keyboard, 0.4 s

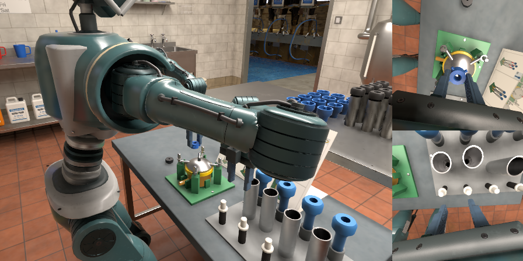R 119 416 606, 0 100 0, 68 0 -73, 44. L -3 435 883, -1 100 0, 83 0 55, 31. Base. Camera 601, 0 40 92, 100 -1 0

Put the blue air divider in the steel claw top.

L> d13 f3 s9 x31
